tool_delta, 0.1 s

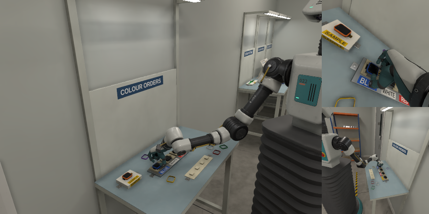R -42 664 979, 0 100 0, -78 0 62, 22, tips 17 21 107, 16 73 108, 7 44 74, -10 41 66, -21 40 59. Base. Camera 694, -1 33 95, 100 4 0

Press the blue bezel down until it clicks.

R500500502500500500501t500499500i499501500m500500500r500500500l500500499 B500500500
